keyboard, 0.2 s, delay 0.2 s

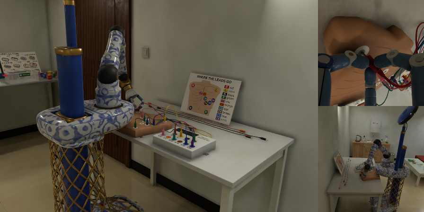R -123 546 1791, 47 81 -35, 64 -59 -50, 10, tips 0 -12 131, 12 7 132, -12 6 132. Base. Camera 614, 1 28 96, 100 -3 0

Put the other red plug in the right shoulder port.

> a4 w3 i3 j4 x10 thumb 0 5 -3 index -4 -4 -4 middle 5 -3 -5
